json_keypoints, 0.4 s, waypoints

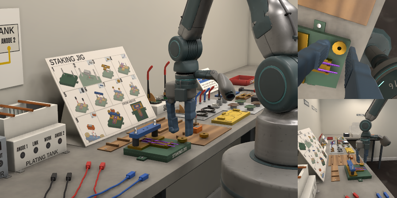R 429 -21 54, -3 -1 -100, -91 -42 4, 34. Base. Camera -688 866 454, 81 -55 -21, -56 -83 -1
{"arm": {"points": [432.9, -19.3, 173.6, 453.1, -9.6, 52.7, 404.5, -32.3, 54.7]}, "base": [0.0, 0.0, 0.000]}

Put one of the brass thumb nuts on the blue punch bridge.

{"arm": {"points": [436.6, -18.7, 149.5, 456.4, -9.4, 28.5, 407.6, -31.5, 30.7]}, "base": [0.2, 0.0, 0.000]}
